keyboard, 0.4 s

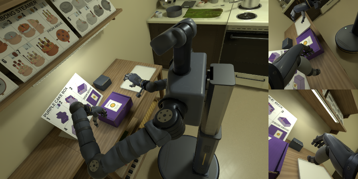R -214 792 878, -59 64 50, -49 -77 41, 45, tips 15 17 124, 21 77 126, 4 77 125, -13 77 122, -28 80 109. L -374 778 551, -7 99 -15, -43 -17 -89, 65, tips 15 -7 125, 21 -87 126, 4 -87 125, -12 -87 122, -27 -89 109. Base. Camera 950, -15 70 70, 98 20 0

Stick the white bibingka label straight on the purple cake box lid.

esc
